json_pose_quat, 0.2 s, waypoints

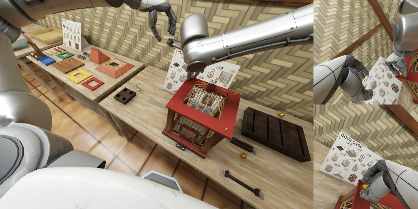R 598 -2 277, 0 0 -100, 90 -44 0, 20, tips 16 33 134, 26 67 135, 6 72 135, -11 47 60. L 634 150 431, 22 -26 -94, -60 72 -34, 42, tips 14 -22 134, 25 -80 135, 7 -80 135, -11 -80 131. Base. Camera 129 26 584, 61 20 -77, 31 -95 0
{"right": {"position": [0.598, -0.002, 0.277], "rotation": [0.001, 0.849, 0.528, 0.002], "gripper": 0.020, "thumb": [0.016, 0.033, 0.134], "index": [0.026, 0.067, 0.135], "middle": [0.006, 0.072, 0.135], "ring": [-0.011, 0.047, 0.060]}, "left": {"position": [0.634, 0.150, 0.431], "rotation": [0.060, -0.337, 0.926, -0.163], "gripper": 0.042, "thumb": [0.014, -0.022, 0.134], "index": [0.025, -0.080, 0.135], "middle": [0.007, -0.080, 0.135], "ring": [-0.011, -0.080, 0.131]}, "base": [0.000, 0.000, 0.000]}

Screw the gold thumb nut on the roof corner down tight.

{"right": {"gripper": 0.035, "thumb": [0.015, 0.025, 0.134], "index": [0.025, 0.076, 0.135], "middle": [0.006, 0.078, 0.135], "ring": [-0.011, 0.045, 0.066]}, "left": {"thumb": [0.013, -0.022, 0.134], "ring": [-0.011, -0.081, 0.131]}}
